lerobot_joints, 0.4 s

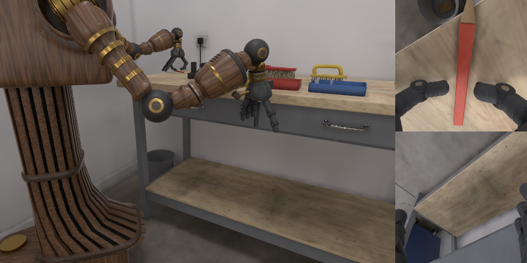R joints 31 16 91 22 -110 -98, 625 -324 827, 19 9 -98, -19 98 5, 126, tips 0 -75 145, 23 74 147, 0 74 147, -23 74 147. L joints 42 51 62 -140 111 -12, 539 663 910, 2 -1 -100, 98 20 2, 25, tips 0 23 128, 23 -102 130, 0 -20 130, -23 -101 131. Torso joints 672. Camera 190 -1088 1075, 25 91 -32, 96 -27 0
{"right_j1.pos": 30.5, "right_j2.pos": 16.2, "right_j3.pos": 90.7, "right_j4.pos": 21.8, "right_j5.pos": -109.8, "right_j6.pos": -98.1, "right_grip.pos": 100, "right_thumb_x.pos": 0.0, "right_thumb_y.pos": -75.3, "right_thumb_z.pos": 145.1, "right_index_x.pos": 23.0, "right_index_y.pos": 73.7, "right_index_z.pos": 146.7, "right_middle_x.pos": 0.0, "right_middle_y.pos": 73.7, "right_middle_z.pos": 146.7, "right_ring_x.pos": -23.0, "right_ring_y.pos": 73.7, "right_ring_z.pos": 146.7, "left_j1.pos": 41.9, "left_j2.pos": 51.5, "left_j3.pos": 62.1, "left_j4.pos": -140.4, "left_j5.pos": 111.0, "left_j6.pos": -11.6, "left_grip.pos": 20, "left_thumb_x.pos": 0.0, "left_thumb_y.pos": 22.6, "left_thumb_z.pos": 128.3, "left_index_x.pos": 23.0, "left_index_y.pos": -102.2, "left_index_z.pos": 129.6, "left_middle_x.pos": 0.0, "left_middle_y.pos": -20.2, "left_middle_z.pos": 130.2, "left_ring_x.pos": -23.0, "left_ring_y.pos": -100.6, "left_ring_z.pos": 131.1, "t1.pos": 671.9}

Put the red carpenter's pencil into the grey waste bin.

{"right_j1.pos": 30.6, "right_j2.pos": 16.2, "right_j3.pos": 90.6, "right_j4.pos": 21.6, "right_j5.pos": -109.9, "right_j6.pos": -98.2, "right_grip.pos": 100, "right_thumb_x.pos": 0.0, "right_thumb_y.pos": -75.3, "right_thumb_z.pos": 145.1, "right_index_x.pos": 23.0, "right_index_y.pos": 73.6, "right_index_z.pos": 146.8, "right_middle_x.pos": 0.0, "right_middle_y.pos": 73.6, "right_middle_z.pos": 146.8, "right_ring_x.pos": -23.0, "right_ring_y.pos": 73.6, "right_ring_z.pos": 146.8, "left_j1.pos": 42.0, "left_j2.pos": 50.3, "left_j3.pos": 60.3, "left_j4.pos": -142.3, "left_j5.pos": 110.5, "left_j6.pos": -12.5, "left_grip.pos": 21, "left_thumb_x.pos": 0.0, "left_thumb_y.pos": 22.9, "left_thumb_z.pos": 129.3, "left_index_x.pos": 23.0, "left_index_y.pos": -104.5, "left_index_z.pos": 128.1, "left_middle_x.pos": 0.0, "left_middle_y.pos": -21.2, "left_middle_z.pos": 130.8, "left_ring_x.pos": -23.0, "left_ring_y.pos": -102.4, "left_ring_z.pos": 128.9, "t1.pos": 671.8}
